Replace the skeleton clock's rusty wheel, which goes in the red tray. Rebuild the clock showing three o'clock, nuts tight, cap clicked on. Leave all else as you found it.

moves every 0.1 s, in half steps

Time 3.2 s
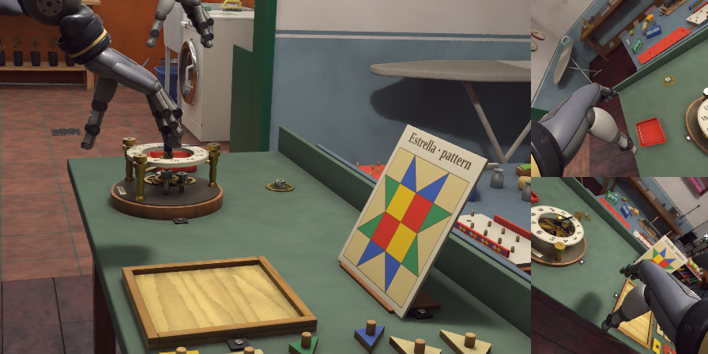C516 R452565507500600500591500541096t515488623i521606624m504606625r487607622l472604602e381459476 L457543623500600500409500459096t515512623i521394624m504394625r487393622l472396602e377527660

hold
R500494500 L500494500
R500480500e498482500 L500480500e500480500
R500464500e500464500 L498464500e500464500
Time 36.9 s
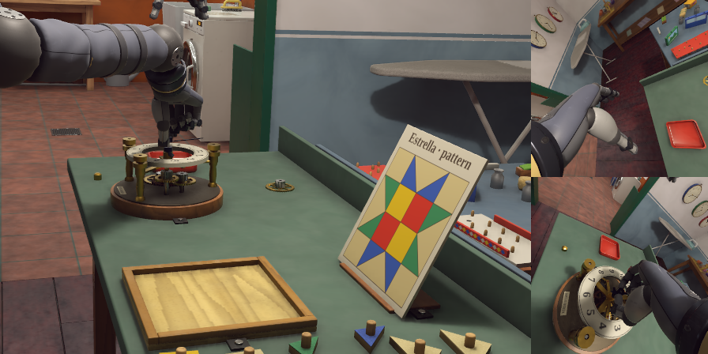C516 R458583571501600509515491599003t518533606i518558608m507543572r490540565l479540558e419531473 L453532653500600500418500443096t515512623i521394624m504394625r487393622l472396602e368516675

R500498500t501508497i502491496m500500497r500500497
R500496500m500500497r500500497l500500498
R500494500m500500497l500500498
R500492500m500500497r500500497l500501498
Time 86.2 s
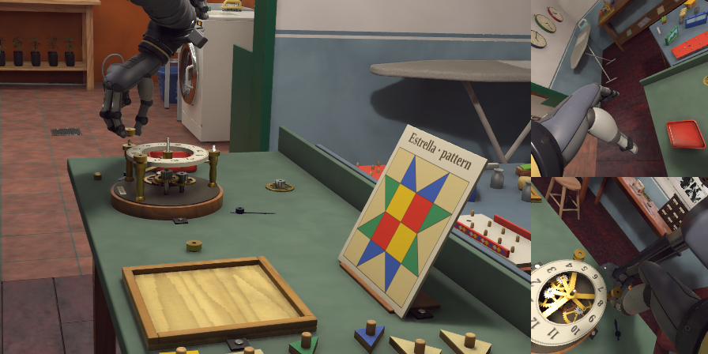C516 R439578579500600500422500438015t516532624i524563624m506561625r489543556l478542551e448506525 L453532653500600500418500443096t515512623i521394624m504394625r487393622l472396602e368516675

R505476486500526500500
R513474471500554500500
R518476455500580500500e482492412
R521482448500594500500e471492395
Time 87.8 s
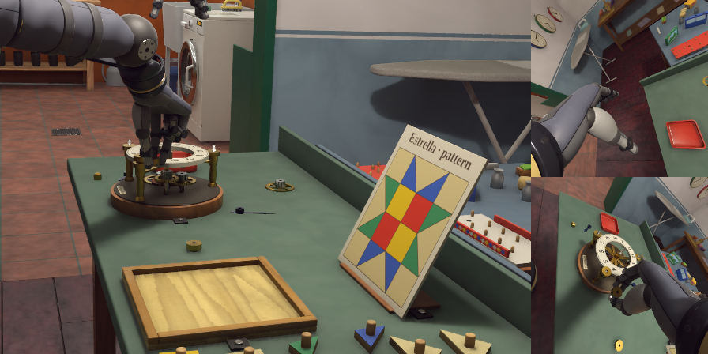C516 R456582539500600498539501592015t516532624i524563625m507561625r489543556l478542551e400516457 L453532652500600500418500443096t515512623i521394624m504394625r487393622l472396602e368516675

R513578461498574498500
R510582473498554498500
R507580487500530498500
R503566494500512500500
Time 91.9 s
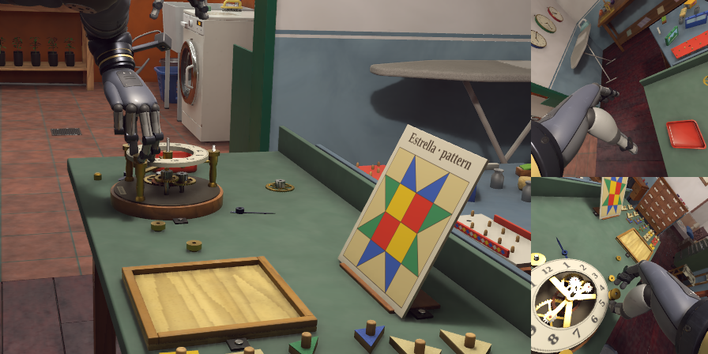C516 R449582552500600500558500418032t515523625i524570625m506570626r490540566l479539559e440510497 L453532653500600500418500443096t515512623i521394624m504394625r487393622l472396602e368516675

R500506500
R500502500
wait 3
R500498500
Rt499501499
R498500498
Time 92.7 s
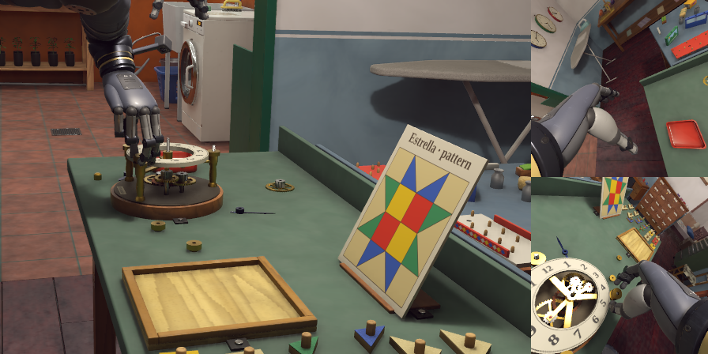C516 R449582552500600500558500418032t515523625i524570625m506570626r490540566l479539559e440510497 L453532653500600500418500443096t515512623i521394624m504394625r487393622l472396602e368516675

R489502483
R483500464t500499500
R492500455
R510500457
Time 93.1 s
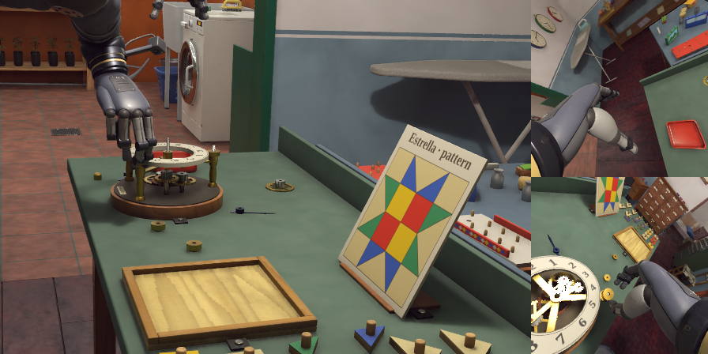C516 R447582546500600500558500418032t515524624i524570625m506570626r490540566l479539559e437511491 L453532653500600500418500443096t515512623i521394624m504394625r487393622l472396602e368516675

R529500468
R542500484
R544500504
R540498524e518490526 Le500502500
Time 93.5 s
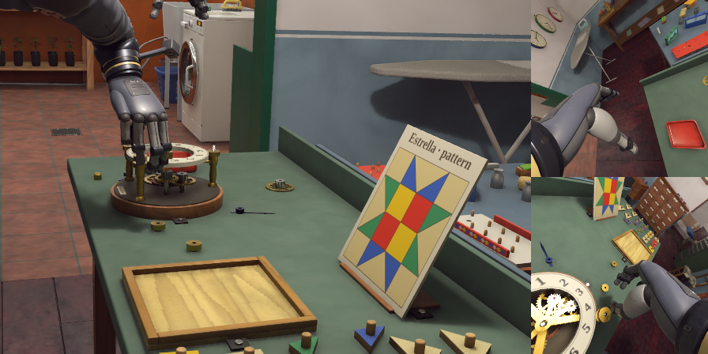C516 R455583542500600500558500418032t515523624i524570625m506570626r490540566l479539559e434511487 L453532653500600500418500443096t515512623i521394624m504394625r487393622l472396602e368516675

R525500538
R506498545
R486500541
R471500532
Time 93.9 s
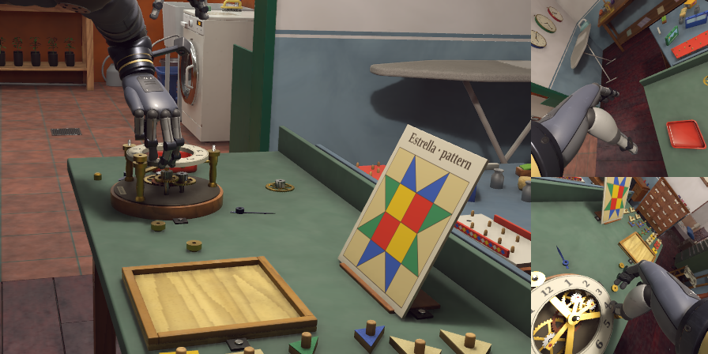C516 R457582550500600500558500418032t515523624i524570625m506570626r490540566l479539559e439509495 L453532653500600500418500443096t515512623i521394624m504394625r487393622l472396602e368516675

R465500507
R467500483
R474500472
R482500472t498501500
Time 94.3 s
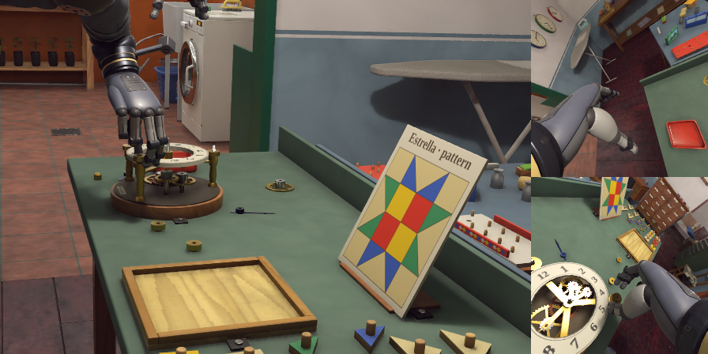C516 R450582549500600501558500418036t517519625i524570625m506570626r490540566l479539559e439510494 L453532653500600500418500443096t515512623i521394624m504394625r487393622l472396602e368516675

R494500473t497505500
R506502472t498508500
R518502479t499510499
R525500488t502511499
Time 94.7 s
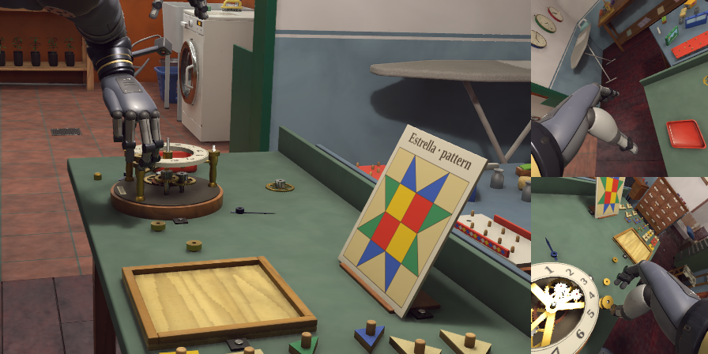C516 R450582544499600500558501418036t510519625i524570625m506570626r490540566l479539559e436511489 L453532653500600500418500443096t515512623i521394624m504394625r487393622l472396602e368516675

R528500500t505510499
R527500512t508508499e507492515
R518500524t508502500
R507500529t507497501
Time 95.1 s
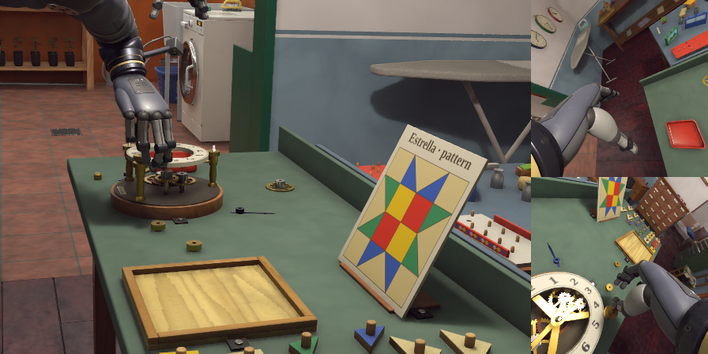C516 R455582546500600500558500418022t514534622i524570625m506570626r490540566l479539559e437510491 L453532652500600500418500443096t515512623i521394624m504394625r487393622l472396602e368517675

R494500526t505493502
R484500519t502490502
R477500510t499489502
R474500500t496488502
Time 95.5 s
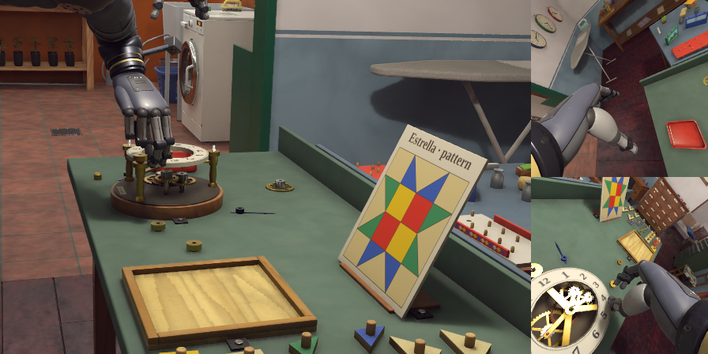C516 R453582550500600500557500418027t522529624i524570625m506570626r490540566l479539559e439510495 L453532653500600500418500443096t515512623i521394624m504394625r487393622l472396602e368516675

R475500488t493490501
R482502478t491493501
R492502473t490499500
R504500474t493504499
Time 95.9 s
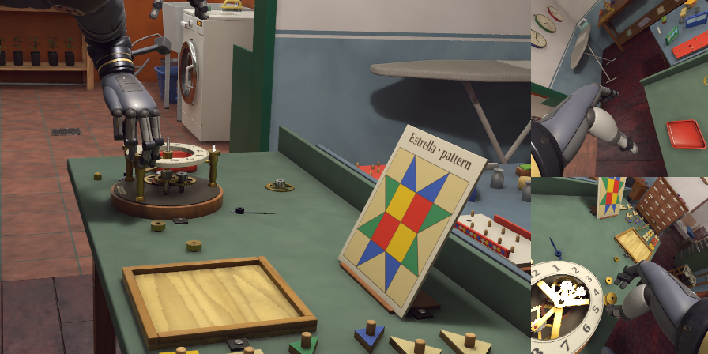C516 R449582547500600500558500418041t516515625i524570625m506570626r490540566l479539559e437510492 L453532653500600500418500443096t515512623i521394624m504394625r487393622l472396602e368517675

R516500481t495507499
R525500490t499509499
R526498500t502510499
R525498510t507510500
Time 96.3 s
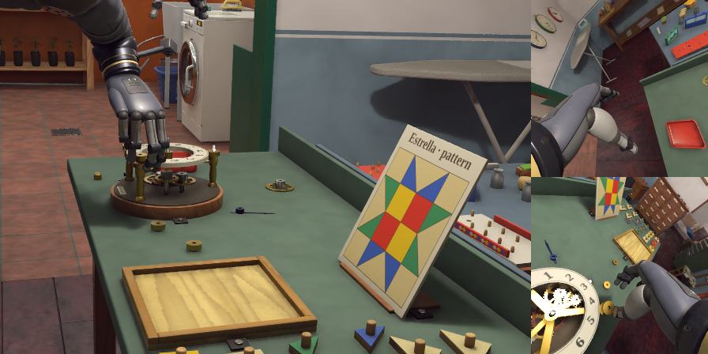C516 R453582544499600500558500418035t505520624i524570625m506570626r490540566l479539559e436510489 L453532652500600500418500443096t515512623i521394624m504394625r487393622l472396602e368517675

R520500522t510508500
R511500529t513504501
R497500530t514497501e515490529
R484502527t509491502e514492523
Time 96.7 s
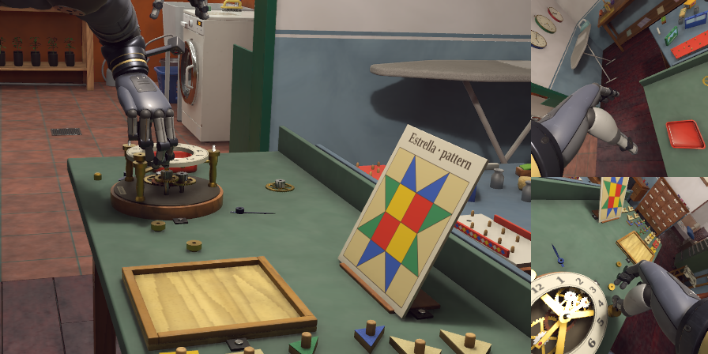C516 R455582548500600500558500418020t517536622i524570625m506570626r490540566l479539559e438509493 L453532652500600500418500443096t515512623i521394624m504394625r487393622l472396602e368516675

R470502523t504487503
R462502519t499487502
R473500510t497490502
Rt495496500
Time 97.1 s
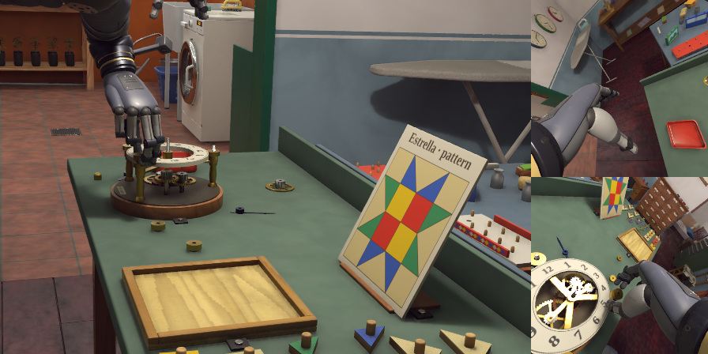C516 R449582552500600500558500418034t520522625i524570625m506570626r490540566l479539559e440510498 L453532653500600500418500443096t515512623i521394624m504394625r487393622l472396602e368517675

Rt495501500
hold
Rt498505500i500497501m500495500
R500500500500496500500t499511500i500490501m500494500
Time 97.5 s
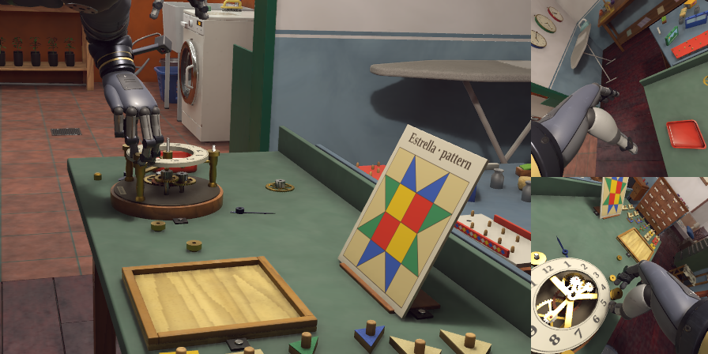C516 R449582552500600500558500418032t516523625i524570625m506570626r490540566l479539559e440510498 L453532653500600500418500443096t515512623i521394624m504394625r487393622l472396602e368516675

R500500500500492500500t499506500i500490500m500494500
R500500500500490500500t500505499m500494499
R500500500500486500500t500501499m500499499
R498500500500480500500t500507498i499496499m500498499r500500499l500500499
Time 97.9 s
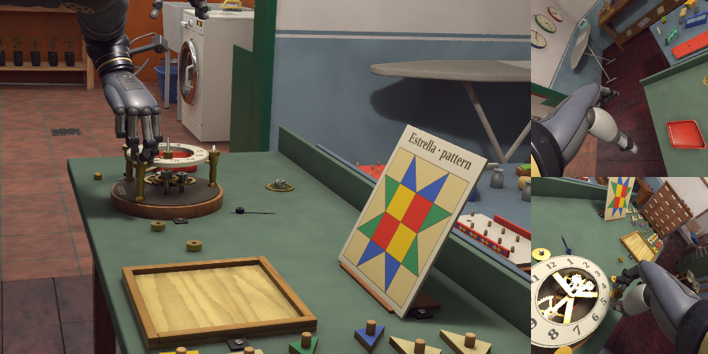C516 R449582552500600500564500423019t515529624i524562626m506563625r490540566l479539559e440510496 L453532653500600500418500443096t515512623i521394624m504394625r487393622l472396602e368517675

R498500500500472500500t501511497i499494498m500497498r500500497l501500497
R500500500500458500500t501513497i499493498m500495498
R500498500500442498500r500500497
R500498498500420498500i499493498r500500497l501501497e454498430
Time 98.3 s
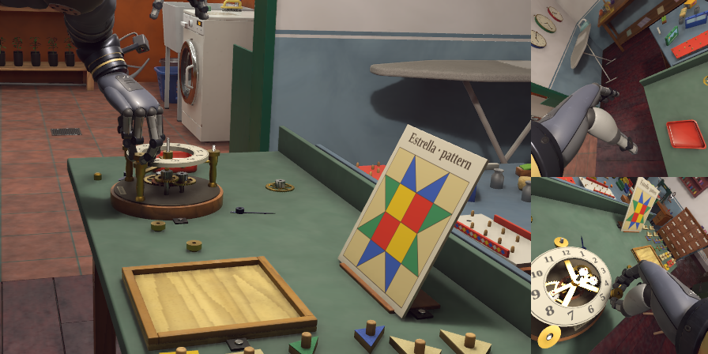C516 R449582552500600500585500447016t515531624i524561626m506562624r490540563l479539557e436510490 L453532653500600500418500443096t515512623i521394624m504394625r487393622l472396602e368517675

R500500498500402500500t501512497
R500500500500396500500t501515495i499492497m500495498r500500497
R500500504502394500500t499513496i500492498m500497499r500501497l500500498
R499500506502400500500t496515495i500491497l500500498
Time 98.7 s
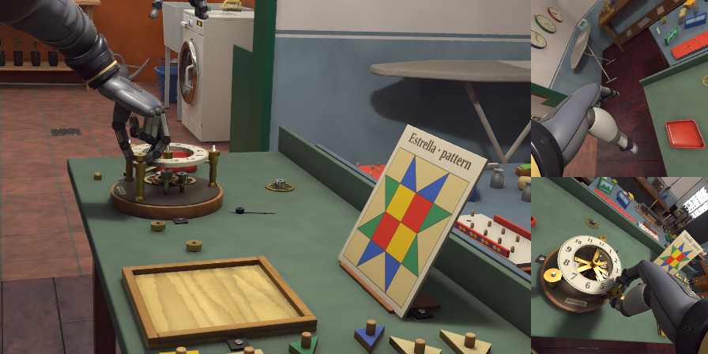C516 R449582552499600500598501519016t517530624i524561626m506561624r490540560l479540554e418512469 L453532652500600500417500444096t515512623i521394624m504394625r487393622l472396602e368516675

R498500502500408500500t499516495i498491497m500496499r500501498
R500500500500416500500m500495498r500501498l500501498
R500500500502424500500t502516495
R500500500502430500500t503516495
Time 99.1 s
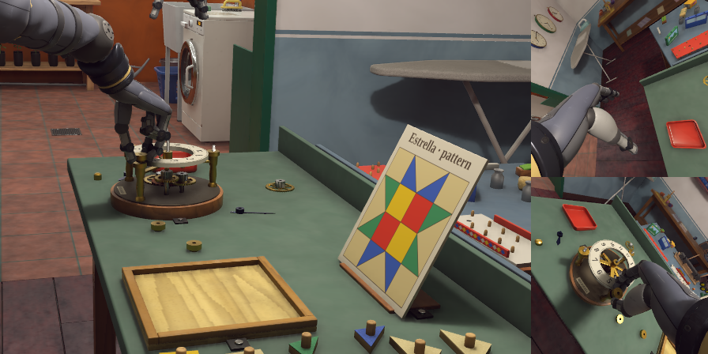C516 R448582552499600499568501574016t514531624i524561625m506562624r490541557l479541551e406514461 L453532653500600500418500443096t515512623i521394624m504394625r487393622l472396602e368516675

R502500500500432500500r499501499l500501499
R502500500500430500500
R500500500500430500500
R500500502500428500500
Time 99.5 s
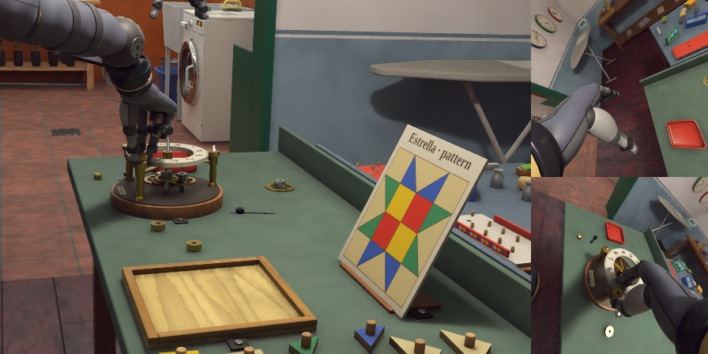C516 R449582552500600499523501597016t516531624i524561625m506561624r490542556l478542551e408513462 L453532653500600500418500443096t515512623i521394624m504394625r487393622l472396602e368516675

R500500502500420500500
R500500502500412500500
R498500502500402500500
R498500502500396500500
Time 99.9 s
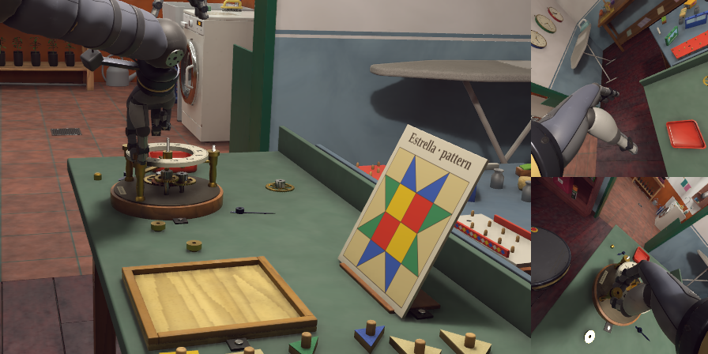C516 R449582552501600500460500592016t516531624i524561625m506561624r490542556l478542551e418512469 L453532652500600500418500443096t515512623i521394624m504394625r487393622l472396602e368516675

R498500502500392500500
R498500500498390502500e570492576 Le500502500
R498500500498392502500
R498500500498392500500e553492579
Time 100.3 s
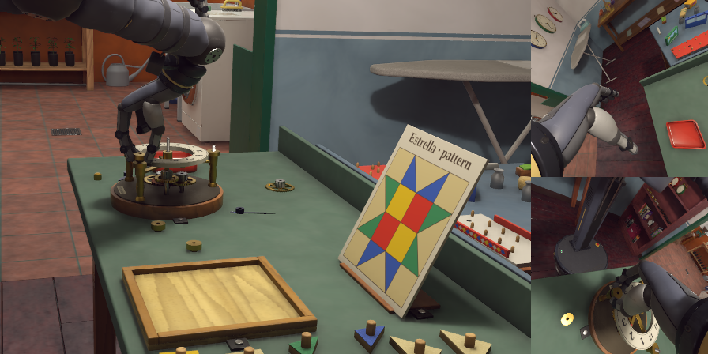C516 R449582552500600501406500535015t516531624i524562625m506561624r490542556l478542551e433511484 L453532653500600500418500443096t515512623i521394624m504394625r487393622l472396602e368517675

R498500500498392500500
R498500500498392498500e538488572
R500500500498392498500
R500500500496392498500
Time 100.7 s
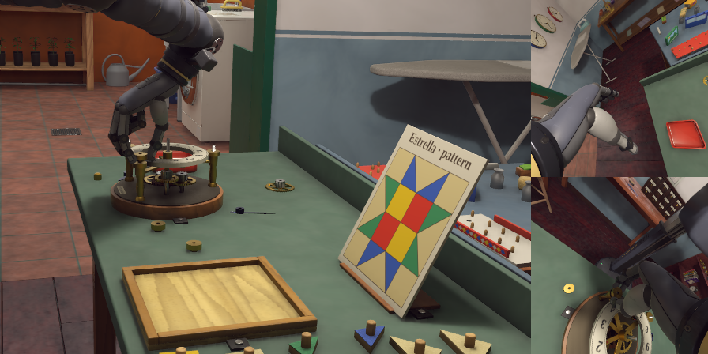C516 R449582552500600502410501457015t516531624i524562625m506561624r490542556l478542551e441509498 L453532653500600500418500443096t515512623i521394624m504394625r487393622l472396602e368517675

R500500500496406498500
R500500498498428500500
R500496498498458500500t500515495i499490497r500501500
R500492500498484498500t499513496i499491497m500497499
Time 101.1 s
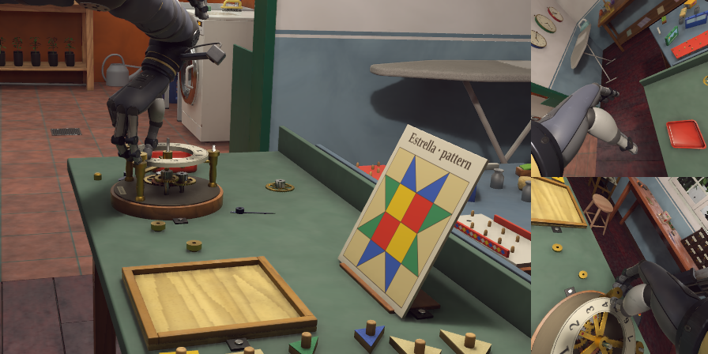C516 R449582552499600501444500417015t516531624i524562626m506561624r490542556l478542551e443509504 L453532653500600500418500443096t515512623i521394624m504394625r487393622l472396602e368517675

R500494500498496498500t499510497i499492498m500498499e501488506
Rm500497499e500494500
Rt502510497i498493498
Rm500495499
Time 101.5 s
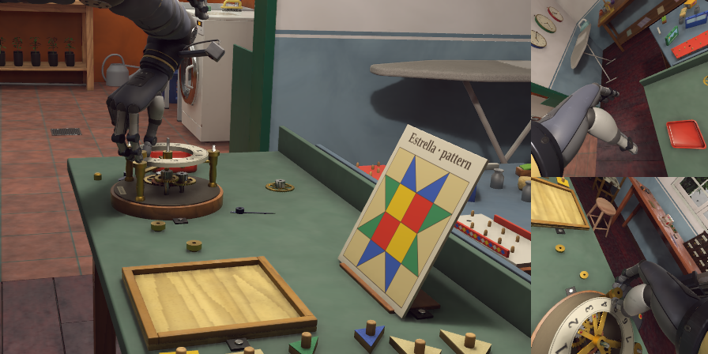C516 R449581552500600500446500416016t514531624i524561626m506563625r490543556l478542551e443508504 L453532653500600500418500443096t515512623i521394624m504394625r487393622l472396602e368517675

hold
hold
R500492500e500488500
R500488500
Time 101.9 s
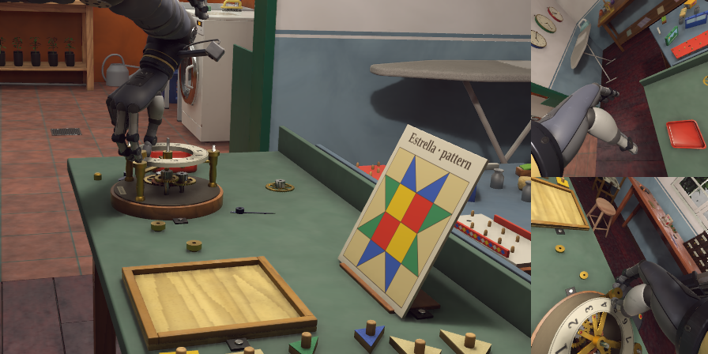C516 R449581552500600500446500416016t514531624i524561626m507562625r490543556l478542551e443507504 L453532653500600500418500443096t515512623i521394624m504394625r487393622l472396602e368517675

R500486500
R498488500
R500490500
hold
